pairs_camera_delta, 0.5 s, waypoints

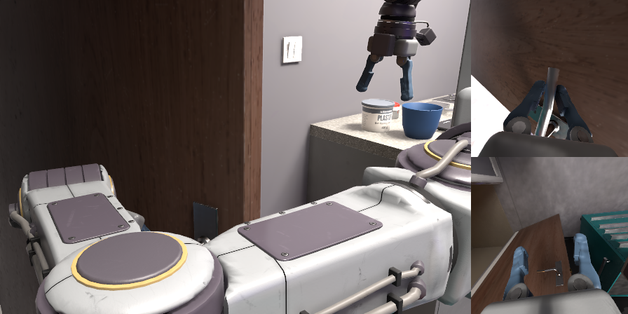R 268 -122 801, -8 94 32, 70 28 -66, 72. L -136 125 624, 17 31 94, 33 -91 24, 14. Base. Camera 1332, 0 -95 -32

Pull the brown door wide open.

R: position x=-1 y=+0 z=+0 rotation rx=+0.1 ry=+0.0 rz=+0.0 | L: position x=-83 y=+25 z=-72 rotation rx=+2.2 ry=+8.0 rz=+5.8 grip=-14 | base forward=+0 left=+0 turn_left=+0.0
